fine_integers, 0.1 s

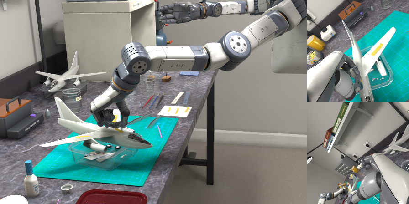R 435 -45 327, 1 100 2, 100 -1 0, 96, tips 15 -12 123, 21 106 124, 4 106 125, -13 107 122, -28 104 102. L 491 514 90, -10 -10 -99, -98 16 8, 0, tips 17 -39 106, 19 -51 108, 7 -45 63, -10 -43 56, -22 -42 51. Camera 130 1482 505, 24 -92 -32, -97 -24 -4
43485,-4512,32699,-11969,-11881,-12268,9600,1492,-1201,12307,2112,10563,12425,393,10631,12533,-1256,10666,12163,-2815,10435,10223,49100,51351,9037,19519,-22791,161,0,1735,-3881,10572,1919,-5078,10790,678,-4516,6316,-973,-4310,5570,-2161,-4152,5106

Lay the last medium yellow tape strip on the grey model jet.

43483,-4504,32702,-11967,-11883,-12268,9600,1492,-1200,12307,2113,10562,12425,393,10631,12533,-1256,10666,12164,-2815,10434,10224,49086,51415,9422,19518,-22792,162,0,1735,-3182,10574,1818,-5879,10792,677,-4499,6380,-978,-4220,5752,-2142,-4152,5210
